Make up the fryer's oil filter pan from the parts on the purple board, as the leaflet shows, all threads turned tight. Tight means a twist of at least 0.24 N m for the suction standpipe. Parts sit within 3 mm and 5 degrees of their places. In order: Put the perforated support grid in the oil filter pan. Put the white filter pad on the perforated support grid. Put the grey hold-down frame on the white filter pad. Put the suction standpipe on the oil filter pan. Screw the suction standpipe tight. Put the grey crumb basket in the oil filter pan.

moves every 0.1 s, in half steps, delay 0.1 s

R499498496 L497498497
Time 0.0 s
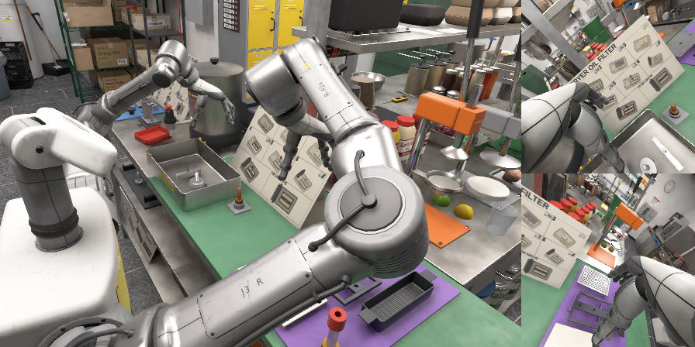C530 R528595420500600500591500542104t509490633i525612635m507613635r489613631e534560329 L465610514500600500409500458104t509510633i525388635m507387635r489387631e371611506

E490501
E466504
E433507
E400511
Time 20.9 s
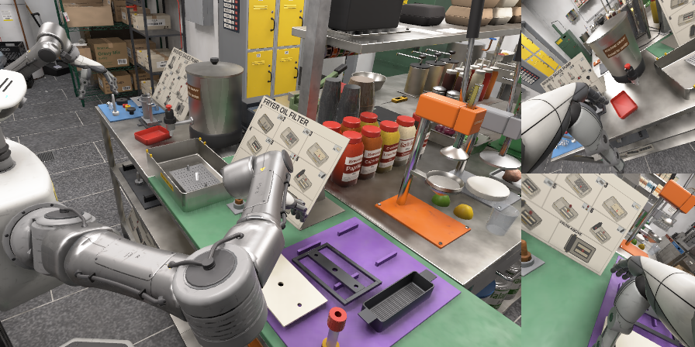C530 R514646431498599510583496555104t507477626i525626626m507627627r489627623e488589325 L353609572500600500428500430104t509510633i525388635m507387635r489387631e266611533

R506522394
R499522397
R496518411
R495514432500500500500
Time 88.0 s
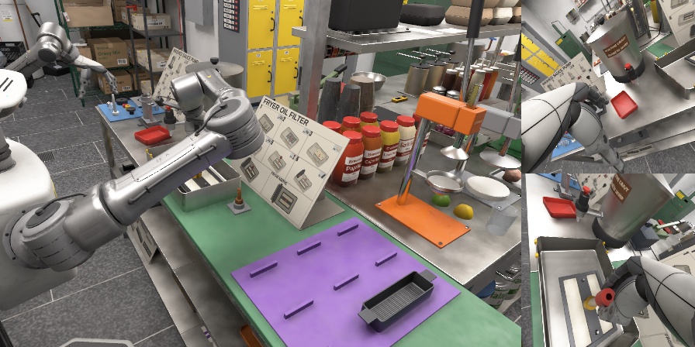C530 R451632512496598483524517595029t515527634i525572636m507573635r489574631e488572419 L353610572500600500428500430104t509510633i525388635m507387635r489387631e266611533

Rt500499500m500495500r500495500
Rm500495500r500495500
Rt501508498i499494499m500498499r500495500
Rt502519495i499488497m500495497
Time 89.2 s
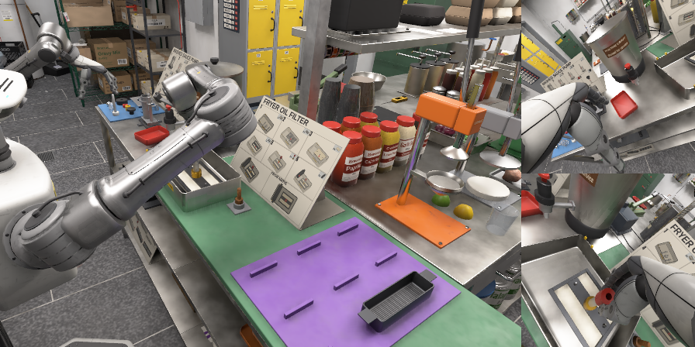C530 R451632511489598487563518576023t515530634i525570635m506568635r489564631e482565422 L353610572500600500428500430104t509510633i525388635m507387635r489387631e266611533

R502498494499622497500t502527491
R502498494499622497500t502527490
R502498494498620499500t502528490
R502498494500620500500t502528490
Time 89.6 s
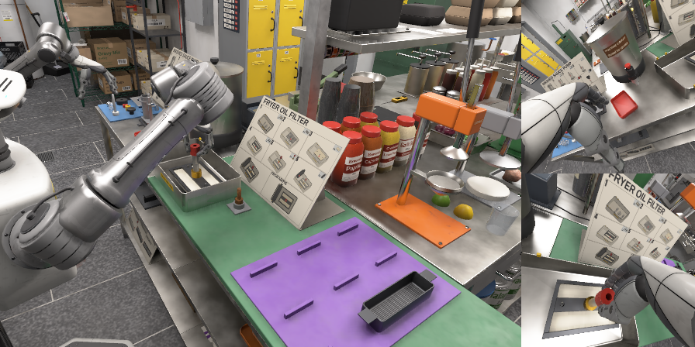C530 R451632511482598500598518499023t515530634i525570635m506568635r489564631e469559433 L353610572500600500428500430104t509510633i525388635m507387635r489387631e266611533

R500498494501622498500t502528490e463522550
R500498494501620498500t502528490
R500498494500620500500t502528490
R502498494499620502500t501528490
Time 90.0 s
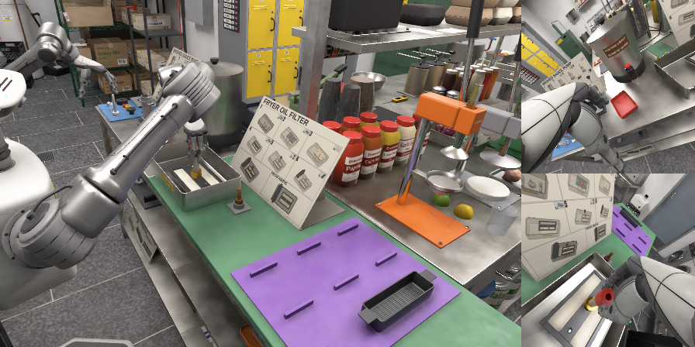C530 R450632511490598514562517423023t515530634i525570635m506568635r489564631e462563443 L353610572500600500428500430104t509510633i525388635m507387635r489387631e266611533

R502498494499620502500t501528490m500493498e508536518
R502498494500622500500t501528490
R500498494502622501500t501528490
R501498496502620501500t501528490
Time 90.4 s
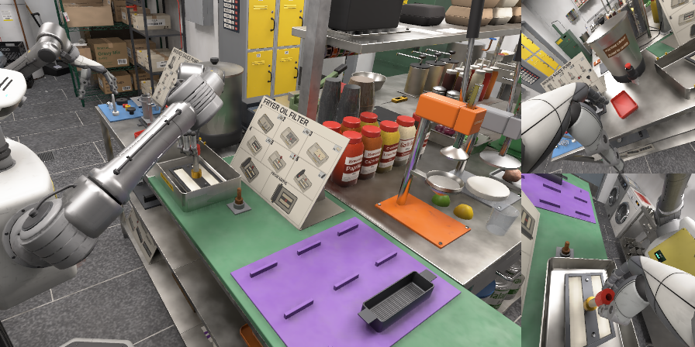C530 R450632511504599517480517403023t515530634i524569635m506568635r489564631e464570446 L353610572500600500428500430104t509510633i525388635m507387635r489387631e266611533

R501498496502622501500t501529490e539502467
R501498496502622501500t501529490
R502498494502622501500t501528490m500494497
R504498495502620501500t501529490
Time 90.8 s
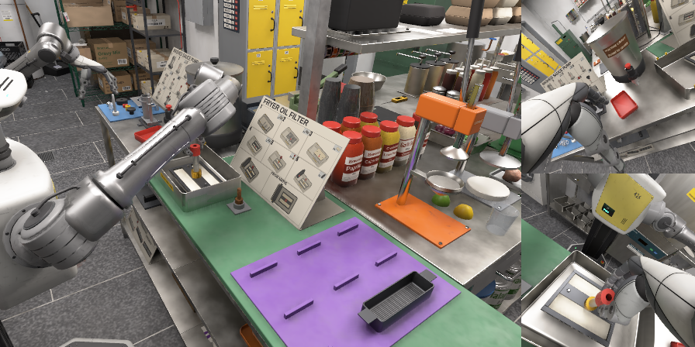C530 R450632512517598508413518454023t515529634i524569635m506568635r489564631e472570439 L353610572500600500428500430104t509510633i525388635m507387635r489387631e266611533

R504498495502622501500t501529490e526458435
R504498495502622501500t500528490
R502498494504616501500t500528490
R502498494504600501500t500528490
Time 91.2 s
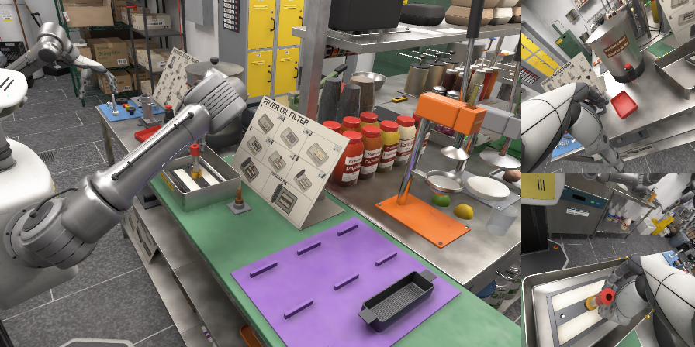C530 R450632512517598492409519538023t515529634i525569635m506569635r489564631e477561426 L353610572500600500428500430104t509510633i525388635m507387635r489387631e266611533

R505498498504576499500t500528490i498485495m500490497
R506498500503542499500t500526491m500487496
Rt500526491
Rt500526491
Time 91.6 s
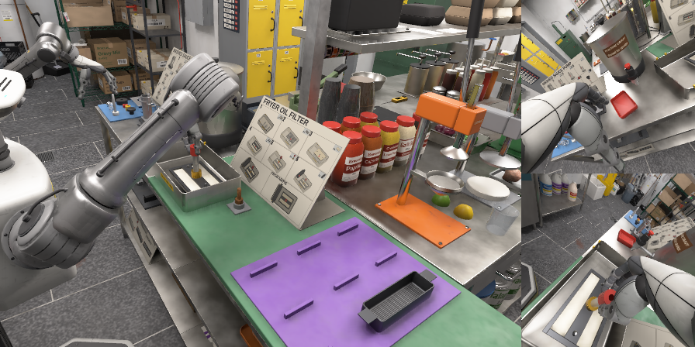C530 R450632511510598485442518579023t515531634i526567635m506573636r489564631e474552419 L353609572500600500428500430104t509510633i525388635m507387635r489387631e266611533

Rt500527491
Rt499518495i498491497m500491498
Rt500504499i499498499m500498499
Rt500499500i500501500m500501500
Rr500501500
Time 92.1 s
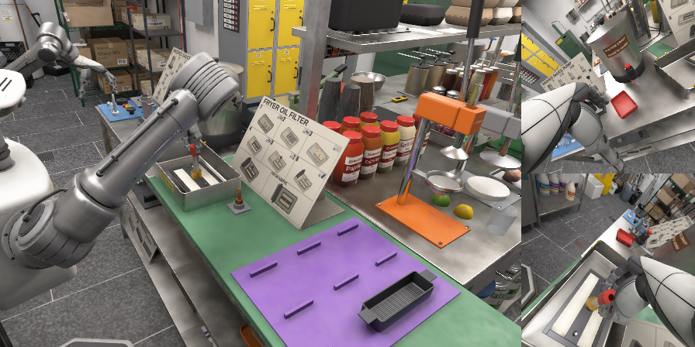C530 R450632511510598486442518580024t515530634i527568635m507573636r489564631e474552419 L353610572500600500428500430104t509510633i525388635m507387635r489387631e266611533

Rt500499500i499500500m500501500r500502500
Ri499500500
R503498499t499497500i499503500m500504500r500504500
Rt499493500i499508500m500506500r500510500
Ri499509499r500511500
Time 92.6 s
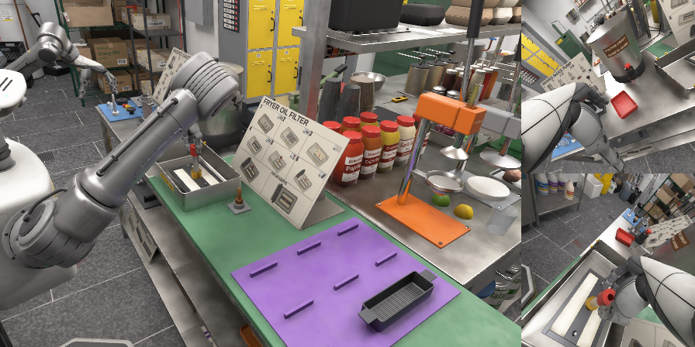C530 R450632511510598486443518580029t515528634i527571636m507575636r489566631e474551419 L353610572500600500428500430104t509510633i525388635m507387635r489387631e266611533

Rt499496500i498507500m500501500r500511500
Rt500499500i499502500m500499499r500506500
Rt500501500i499499500
R499498496500494500500
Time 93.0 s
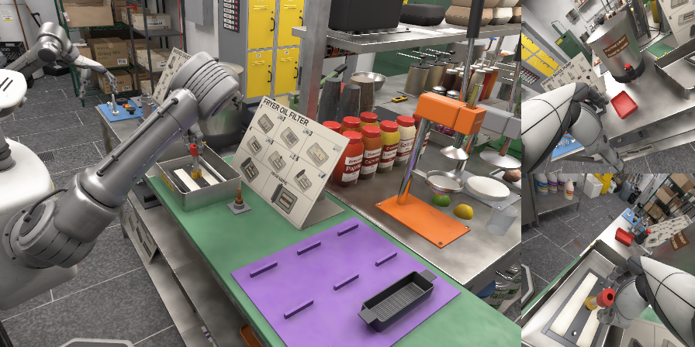C530 R450632511511598486443518580042t514522634i525580635m507579636r488579631e474551419 L353610572500600500428500430104t509510633i525388635m507387635r489387631e266611533

R499498496500478500500
R499498497500458500500
R499500496500442500500
R499500496499436502500
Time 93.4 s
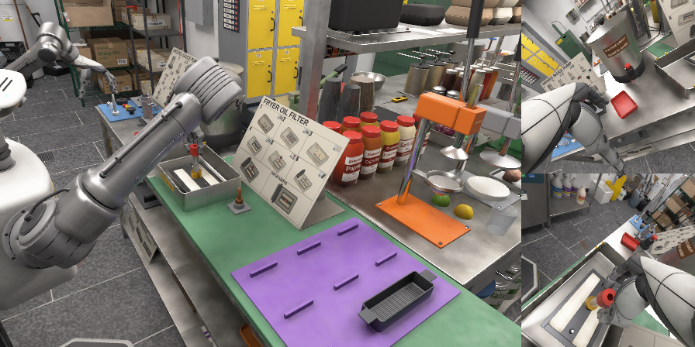C530 R450632511513598488431518570039t514523634i525579635m507578635r488579632e476555420 L353610572500600500428500430104t509510633i525388635m507387635r489387631e266611533

R499500496499442502500e505536534
R498498495500454500500t500502500i500498500m500498500r500497500
R498498495498476499500t501505500i500496500m500496500r500495500
Ri500496500m500496500r500495500
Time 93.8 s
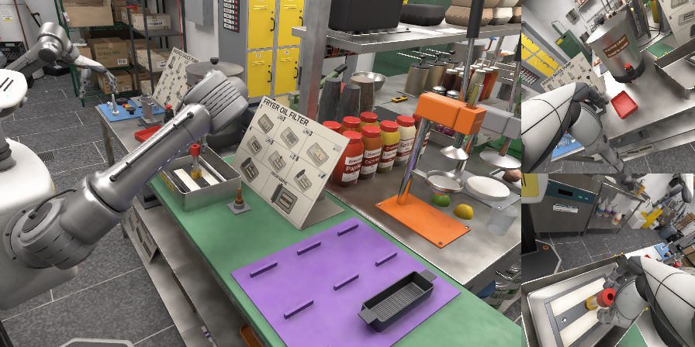C530 R450632511516598494408517536039t514523634i525578635m507578635r489579632e478562425 L353610572500600500428500430104t509510633i525388635m507387635r489387631e266611533

R499498497500500500500t501504500i500496500m500496500r500495500
Rt501504500i500496500m500496500r500495500
Rt500499500i500496500m500496500r500495500
Ri500496500m500496500r500495500
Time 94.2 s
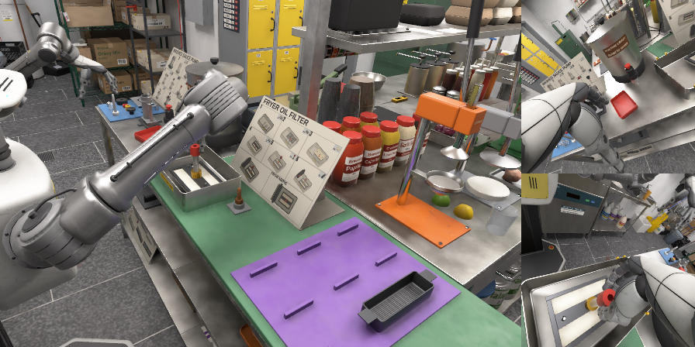C530 R450632511517598494407518533029t515528634i525573635m507573635r489572632e478562426 L353610572500600500428500430104t509510633i525388635m507387635r489387631e266611533

Ri500496500m500501500r500495500
Ri500496500m500501500r500494500
Rt501507499i500497499m500498499r500498500
Rt501517496i499493497m500494498
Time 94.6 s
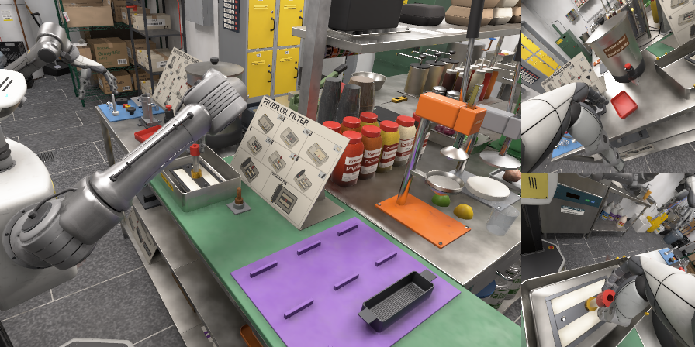C530 R450632511517598494407518533029t515526634i525570636m507572635r489566632e478562426 L353610572500600500428500430104t509510633i525388635m507387635r489387631e266611533

Rt501516496
R501498496500506500500t501514497i499492498
R501498498500522500500t501516496i499491498m499495499
R501498498500542500500t501518495i498489497m499494498
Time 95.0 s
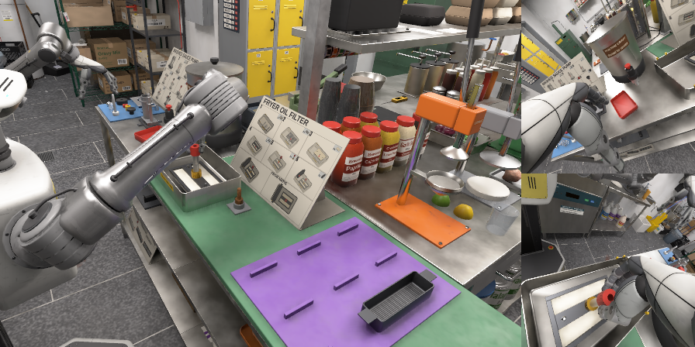C530 R450632511516598494408518535025t515529634i525570635m507571635r489565632e478562425 L353610572500600500428500430104t509510633i525388635m507387635r489387631e266611533

R501498498501558498500t501518495i498490497
R502498501501564498500t501520494i498488496m500491497r500499500
R506498502503560499500t501523493i498488496m500489497
R506498502502548501500t502525491i498487495m500488496
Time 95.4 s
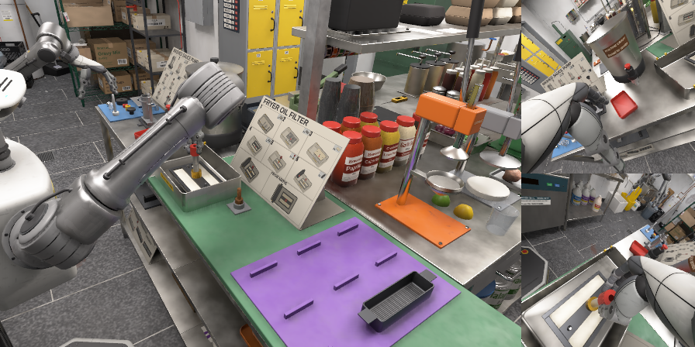C530 R450632511513598487427518566023t515531634i525567635m506572635r489565632e476556421 L353609572500600500428500430104t509510633i525388635m507387635r489387631e266611533

R506498502502526501500t502526491i498488496m499487496
Rt502527491i498489496
Rt502527491
Rt502526491
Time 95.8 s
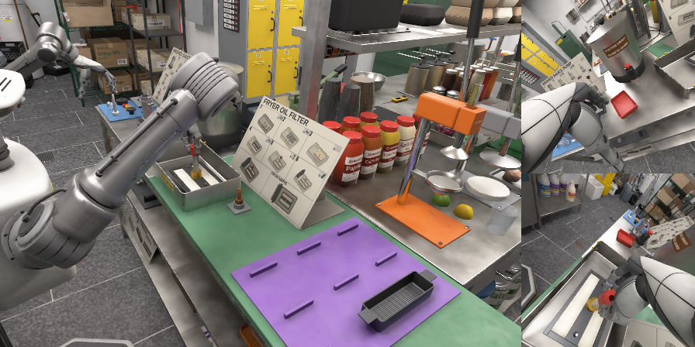C530 R450632511510598485442517580023t515530634i526565634m506573636r489565632e474552419 L353609572500600500428500430104t509510633i525388635m507387635r489387631e266611533

R506498500501508498500t503532487i497486495m500484494
R506498500501522498500t503535486i496485494
R504498499501532498500t503535486m500483494
R504498499501538498500t503535485i496483493m499481493r500499500
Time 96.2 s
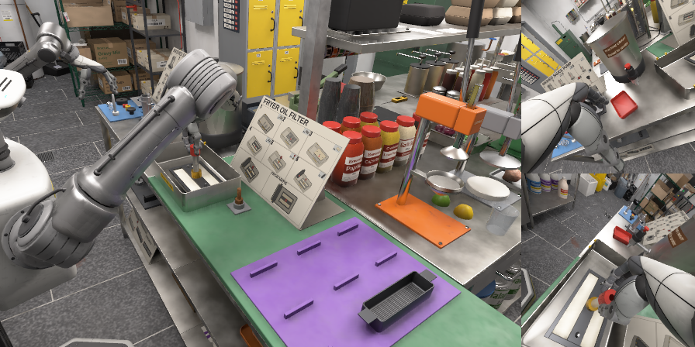C530 R449632511508598484450518585021t516532634i526565634m507573636r489565632e473550418 L353609572500600500428500430104t509510633i525388635m507387635r489387631e266611533

R506498500501536498500t503534486i497484494m499480493r500498500
R508498501501522498500t503533486m499479492
R508496501t503534486r500498500
Rt503534486m499478492
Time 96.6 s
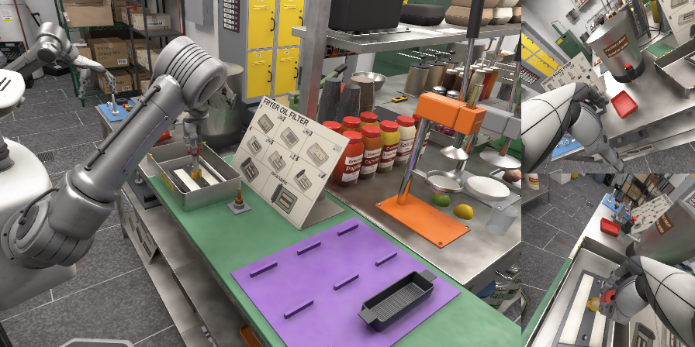C530 R449632511506598483467518593018t516533633i526562634m507573636r489563632e468545417 L352610572500600500428500430104t509510633i525388635m507387635r489387631e266611533

Rt503534486
Rt501523492i497491497m499485495
Rt500505498i499498499m500496499
Rt500499500i500500499m500500499r500501500
Ri500500499m500501500r500502500
Rt500499500i500501500
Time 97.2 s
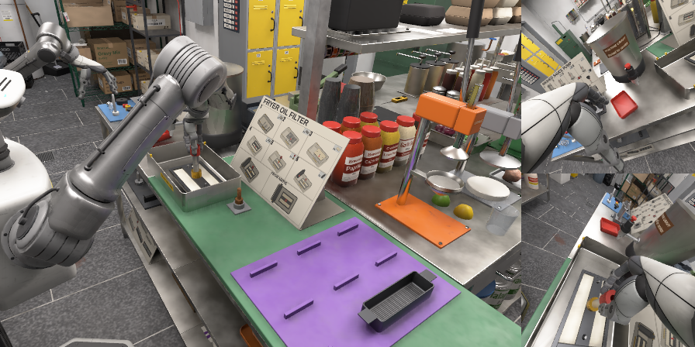C530 R449632511506598483467518593021t515532634i527564634m507575636r489562632e467544417 L353610572500600500428500430104t509510633i525388635m507387635r489387631e266611533

Rm500501500r500502500
Rt500497500i499503500m500503500r500504500
Rt499492500i500511500m500506499r500510500
Rt499491500i498515500m500506499r500510500
Rt499494500i497514500m500503499r500511500
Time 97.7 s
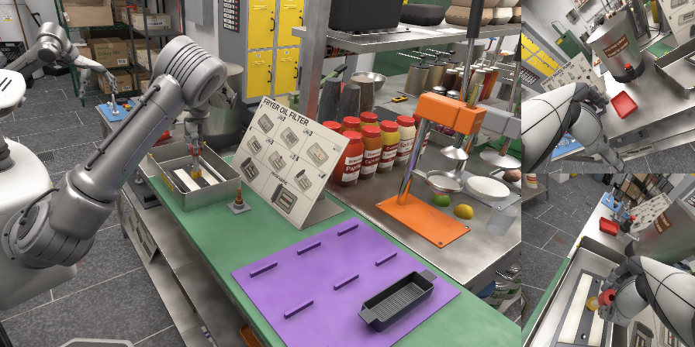C530 R450632511506598483468518593033t515526634i527572634m507580636r489570632e467544417 L353610572500600500428500430104t509510633i525388635m507387635r489387631e266611533

Ri498506501m500499500r500507500
Ri499500501
R498498495500492500500m500497500
R499500496500472500500i500498500
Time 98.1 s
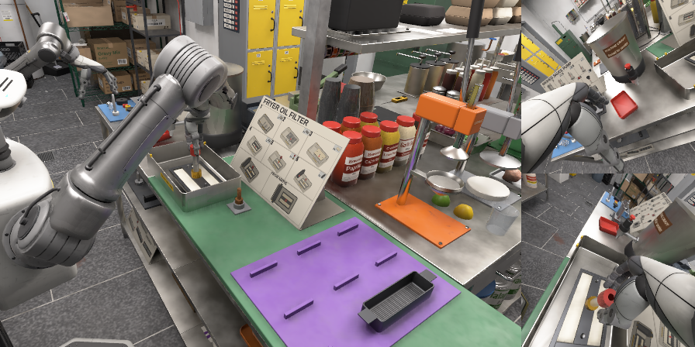C530 R450632511506598483467518593042t514522634i525580635m507580635r489579632e467544417 L353610572500600500428500430104t509510633i525388635m507387635r489387631e266611533

R501500496500448500500i500499500
R501500496500426500500
R501498498499418502500
R501498498499426502500
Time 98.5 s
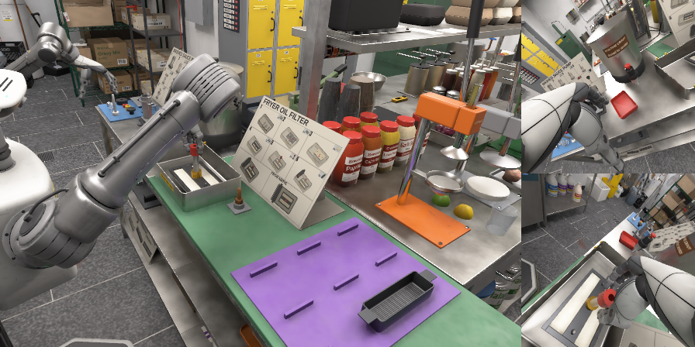C530 R450632511513598488432518571040t514522634i525579635m507579635r489579632e475552419 L353610572500600500428500430104t509510633i525388635m507387635r489387631e266611533

R499500497499442502500t500501500i500497500m500498500r500497500
R497500497500470500500t501504500i500495500m500495500r500494500
Ri500495500
Ri500495500m500495500r500494500
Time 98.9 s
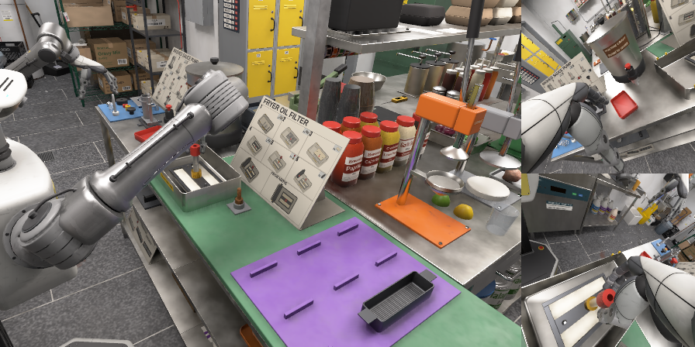C530 R450632511516598493412518544035t514524634i525575635m507575635r489575632e479561424 L353610572500600500428500430104t509510633i525388635m507387635r489387631e266611533

R501498496t500503500i500495500m500495500r500494500
Ri500495500m500495500r500494500
Rt500503501i500495500m500498500r500494500
Rt500500501i500499500m499500500r500494500
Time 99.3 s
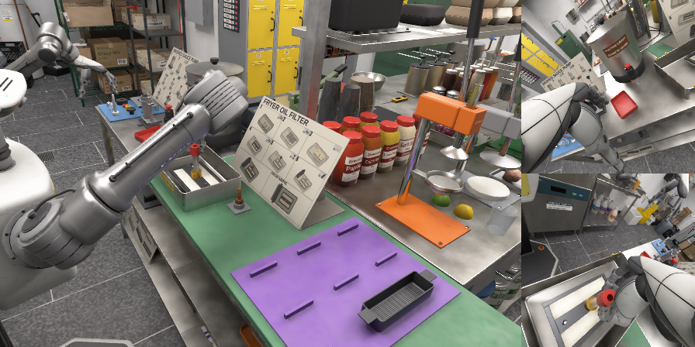C530 R450632511516598492412518545028t515527634i525571636m507571636r489568632e478561424 L353610572500600500428500430104t509510633i525388635m507387635r489387631e266611533

Rt501510498i499494498m499496499r500498500
Rt502525492i498486495m499492497
Rt503528490i498484494m500491496
Rt503528490i498482494m500489496
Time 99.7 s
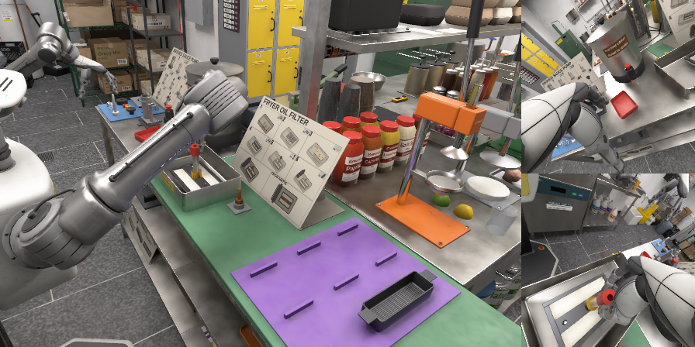C530 R450632511516598492412518545024t515530634i525569635m506571635r489565632e478561424 L353610572500600500428500430104t509510633i525388635m507387635r489387631e266611533

R501498498500506500500t502527490r500498500
R501498498500532500500t502527490i498482494
R501498498500554500500t502526490
R503498499501564498500t502529489i497481494m499488496
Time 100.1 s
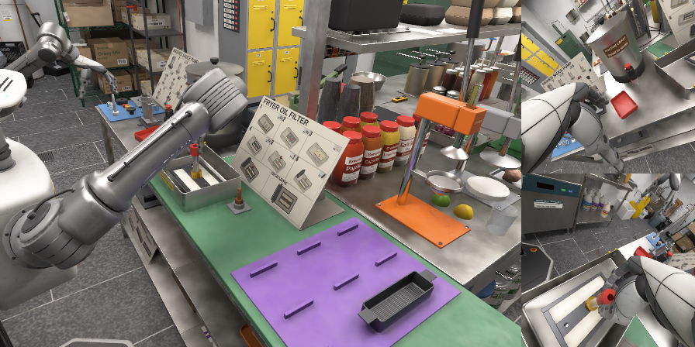C530 R450632511514598490420517557023t515531634i526568635m507571635r489563632e478560423 L353610572500600500428500430104t509510633i525388635m507387635r489387631e266611533

R504498499501560498500t503533487i497481493m499486495
R504498499501536498500t504537484i496480492m499483494
Rt504537484
Rt504537484
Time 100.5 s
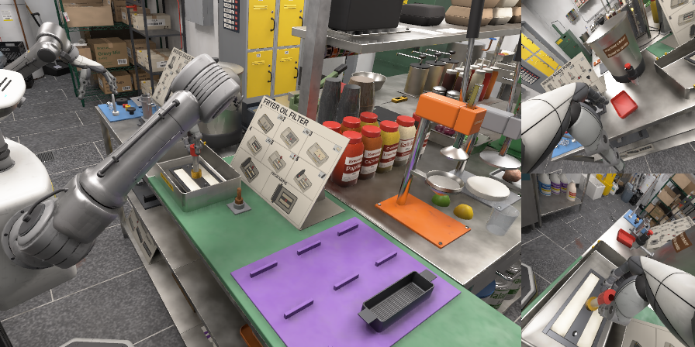C530 R450632511510598485442518579022t515531634i527566635m506572636r489563632e475552419 L353610572500600500428500430104t509510633i525388635m507387635r489387631e266611533

Rt504537484
Rt502525491i497486495m500489496
Rt500506498i499497499m500497499
R504498499500502500500t500499500i500501500m500501500
R504498499500500500500r500501500
Ri499501500m500501500r500502500
